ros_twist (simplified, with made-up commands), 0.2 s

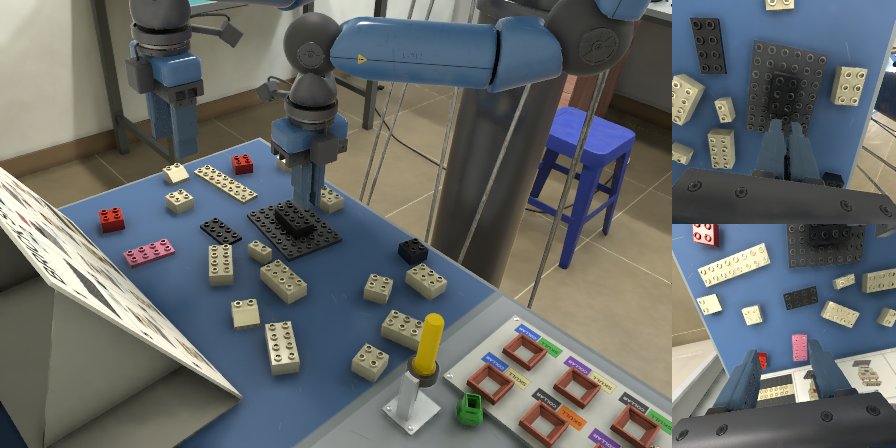R 447 -177 158, 0 0 -100, 4 100 0, 54. L 314 -51 74, 0 0 -100, -99 15 0, 9. Base. Camera 785 457 539, -58 -55 -59, -72 69 7

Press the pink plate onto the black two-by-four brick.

right_twist: {linear: {x: 0.117, y: 0.034, z: -0.175}, angular: {x: 0.00, y: 0.01, z: -0.15}}
right_gripper: {position: 0.052}
left_twist: {linear: {x: -0.032, y: 0.216, z: 0.062}, angular: {x: 0.00, y: 0.00, z: 0.00}}
left_gripper: {position: 0.049}
cmd_vel: {linear: {x: 0.000, y: 0.000}, angular: {z: 0.00}}
